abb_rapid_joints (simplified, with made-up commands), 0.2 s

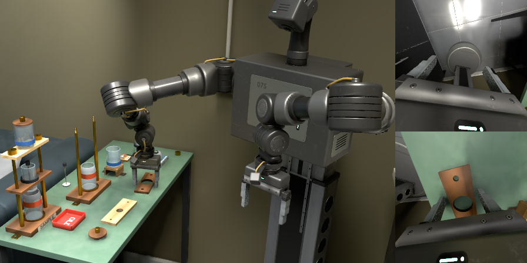R joints 85 22 133 122 56 -25 -81, 226 -507 13, 0 0 -100, 54 -84 0, 76. L joints 109 18 -105 136 -71 7 -153, 364 130 234, 0 0 -100, 0 -100 0, 110. Torso joints 750. Base. Camera 1233 664 853, -69 -62 -37, -68 73 3
T_ROB_R: MoveAbsJ [84.7,22.0,132.9,122.1,56.1,-24.8,-81.2], v10, fine, tool0;
T_ROB_R: g_MoveTo 76.2;
T_ROB_L: MoveAbsJ [109.4,17.8,-104.5,136.2,-71.0,6.8,-152.7], v10, fine, tool0;
T_ROB_L: g_MoveTo 110.0;
Set_torso [750.2];
Set_base [0.0,0.0,0.0];

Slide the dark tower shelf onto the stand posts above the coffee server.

T_ROB_R: MoveAbsJ [84.7,22.1,132.9,122.1,56.2,-24.7,-81.2], v10, fine, tool0;
T_ROB_R: g_MoveTo 38.9;
